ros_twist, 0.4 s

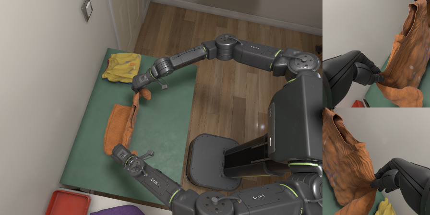R 686 -128 260, 19 9 -98, 86 46 21, 0, tips 12 37 105, 18 45 106, 4 43 107, -10 38 103, -23 40 92. L 686 173 261, 18 -10 -98, -86 46 -21, 0, tips 15 -31 106, 17 -43 106, 4 -37 104, -11 -38 102, -23 -40 92. Base. Camera 546 279 1155, 1 -36 -93, -98 -19 7

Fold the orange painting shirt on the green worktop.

right_twist: {linear: {x: -0.077, y: 0.001, z: -0.064}, angular: {x: 0.00, y: 0.00, z: -0.07}}
right_gripper: {position: 0.000}
right_thumb: {thumb_x: 0.000, thumb_y: 0.000, thumb_z: 0.000}
right_index: {index_x: 0.000, index_y: 0.000, index_z: 0.000}
right_middle: {middle_x: 0.000, middle_y: 0.000, middle_z: 0.000}
right_ring: {ring_x: 0.000, ring_y: 0.000, ring_z: 0.000}
right_little: {little_x: 0.000, little_y: 0.000, little_z: 0.000}
left_twist: {linear: {x: -0.074, y: 0.001, z: -0.066}, angular: {x: 0.00, y: 0.00, z: 0.09}}
left_gripper: {position: 0.000}
left_thumb: {thumb_x: 0.000, thumb_y: 0.000, thumb_z: 0.000}
left_index: {index_x: 0.000, index_y: 0.000, index_z: 0.000}
left_middle: {middle_x: 0.000, middle_y: 0.000, middle_z: 0.000}
left_ring: {ring_x: 0.000, ring_y: 0.000, ring_z: 0.000}
left_little: {little_x: 0.000, little_y: 0.000, little_z: 0.000}
cmd_vel: {linear: {x: 0.000, y: 0.000}, angular: {z: 0.000}}
